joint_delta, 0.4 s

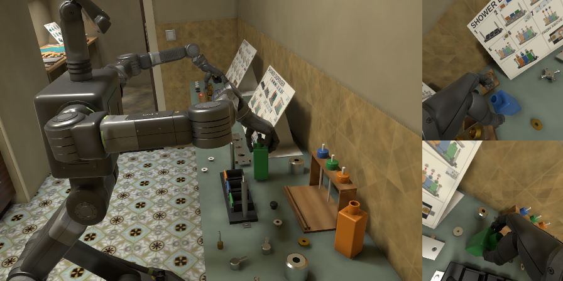R joints 96 10 -97 89 -124 83 -88, 534 37 941, 0 0 -100, 99 -13 0, 45, tips 15 15 124, 23 75 125, 6 74 125, -10 41 58, -21 40 53. L joints 51 88 -43 71 101 -59 -22, 441 645 972, 0 0 -100, -100 3 0, 71, tips 15 -4 125, 23 -90 126, 6 -90 125, -10 -40 66, -21 -39 60. Torso joints 277. Base. Camera 315 -964 1470, 5 90 -43, 99 -8 -7

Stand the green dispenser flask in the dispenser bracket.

R552566533584549531472485t502522496i499489498m500488497r499503498l500501498 L500501500502500500501501t500500500i500500500m500500500r500500500l500500499 B500500500
